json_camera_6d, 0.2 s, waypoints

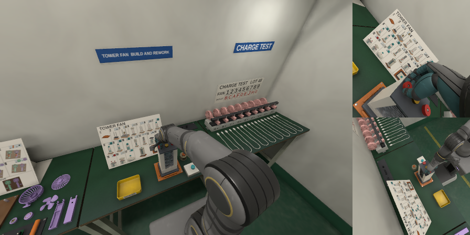R -91 160 656, 0 81 59, -47 -52 71, 13, tips 12 26 104, 20 51 106, 6 53 105. Base. Camera 776, 0 -80 -60
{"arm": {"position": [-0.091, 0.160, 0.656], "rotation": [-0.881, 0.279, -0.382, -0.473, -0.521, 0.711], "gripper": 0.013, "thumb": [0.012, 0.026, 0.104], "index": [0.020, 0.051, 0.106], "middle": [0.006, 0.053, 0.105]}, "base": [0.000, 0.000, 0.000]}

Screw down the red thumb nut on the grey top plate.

{"arm": {"position": [-0.091, 0.160, 0.657], "rotation": [-0.991, 0.084, -0.105, -0.135, -0.592, 0.795], "gripper": 0.000, "thumb": [0.015, 0.040, 0.100], "index": [0.018, 0.041, 0.102], "middle": [0.005, 0.046, 0.102]}, "base": [0.000, 0.000, 0.000]}
